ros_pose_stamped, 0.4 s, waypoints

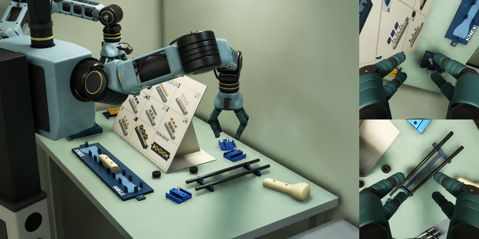R 427 -374 146, 2 0 -100, 46 -89 2, 44, tips 19 -30 131, 19 30 131, -19 30 131, -19 -30 131. L 423 119 220, 0 0 -100, -100 -1 0, 42, tips 19 29 131, 19 -29 131, -19 -29 131, -19 28 131. Base. Camera -822 -1246 795, 71 60 -37, 65 -76 0
right_pose: {position: {x: 0.4274, y: -0.3737, z: 0.1465}, orientation: {x: 0.972, y: 0.235, z: 0.011, w: 0.005}}
right_gripper: {position: 0.0441}
right_thumb: {thumb_x: 0.0186, thumb_y: -0.0301, thumb_z: 0.1311}
right_index: {index_x: 0.0186, index_y: 0.0302, index_z: 0.1313}
right_middle: {middle_x: -0.0186, middle_y: 0.0302, middle_z: 0.1313}
right_ring: {ring_x: -0.0186, ring_y: -0.0302, ring_z: 0.1313}
left_pose: {position: {x: 0.4225, y: 0.1189, z: 0.2203}, orientation: {x: -0.711, y: 0.703, z: -0.001, w: 0.000}}
left_gripper: {position: 0.0418}
left_thumb: {thumb_x: 0.0186, thumb_y: 0.0294, thumb_z: 0.1314}
left_index: {index_x: 0.0186, index_y: -0.0287, index_z: 0.1310}
left_middle: {middle_x: -0.0186, middle_y: -0.0290, middle_z: 0.1310}
left_ring: {ring_x: -0.0186, ring_y: 0.0284, ring_z: 0.1310}
base: {forward: 0.0000, left: 0.0000, turn_left: 0.000}

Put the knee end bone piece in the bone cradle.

right_pose: {position: {x: 0.4406, y: -0.5270, z: 0.1602}, orientation: {x: 0.977, y: -0.196, z: 0.079, w: 0.022}}
right_gripper: {position: 0.0438}
right_thumb: {thumb_x: 0.0186, thumb_y: -0.0296, thumb_z: 0.1303}
right_index: {index_x: 0.0186, index_y: 0.0303, index_z: 0.1314}
right_middle: {middle_x: -0.0186, middle_y: 0.0303, middle_z: 0.1314}
right_ring: {ring_x: -0.0186, ring_y: -0.0303, ring_z: 0.1314}
left_pose: {position: {x: 0.4221, y: 0.1182, z: 0.2206}, orientation: {x: -0.711, y: 0.703, z: 0.000, w: 0.001}}
left_gripper: {position: 0.0416}
left_index: {index_x: 0.0186, index_y: -0.0288, index_z: 0.1309}
left_middle: {middle_x: -0.0186, middle_y: -0.0283, middle_z: 0.1304}
left_ring: {ring_x: -0.0186, ring_y: 0.0285, ring_z: 0.1308}
base: {forward: -0.0002, left: 0.0000, turn_left: 0.000}
